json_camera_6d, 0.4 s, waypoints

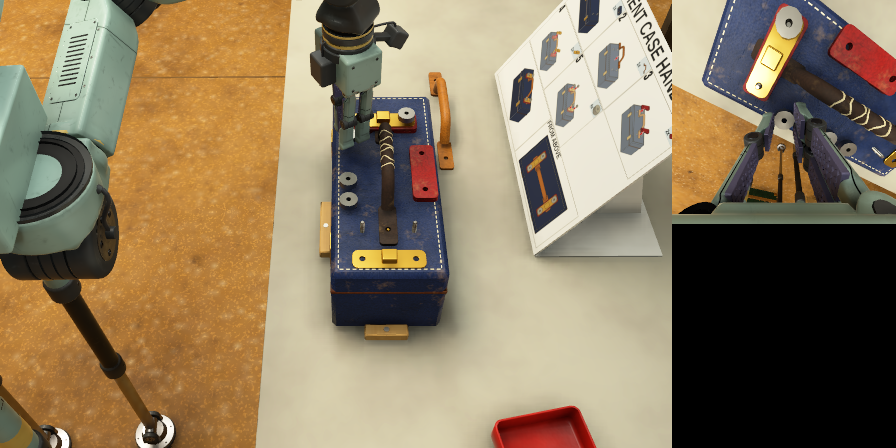R 17 -137 960, 1 62 78, 49 68 -55, 22. Base. Camera 1639, -1 -62 -78
{"arm": {"position": [0.017, -0.137, 0.960], "rotation": [0.869, -0.394, 0.299, 0.495, 0.676, -0.547], "gripper": 0.022}, "base": [0.000, 0.000, 0.000]}

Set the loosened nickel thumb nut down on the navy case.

{"arm": {"position": [0.017, -0.129, 0.971], "rotation": [0.868, -0.395, 0.301, 0.497, 0.675, -0.546], "gripper": 0.018}, "base": [0.000, 0.000, 0.000]}
